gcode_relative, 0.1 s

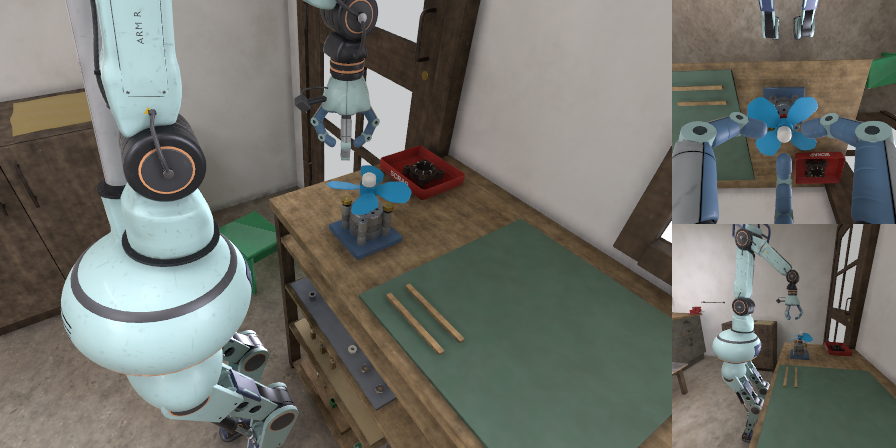R 306 -31 256, 0 0 -100, 53 85 0, 42, tips 0 -29 132, 25 15 132, -25 14 132. Base. Camera -101 -642 666, 42 65 -63, 85 -53 1

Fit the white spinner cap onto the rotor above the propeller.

G91 G1 X-11.7 Y0.5 Z4.5 A0.0 B0.0 C0.0 S42.1
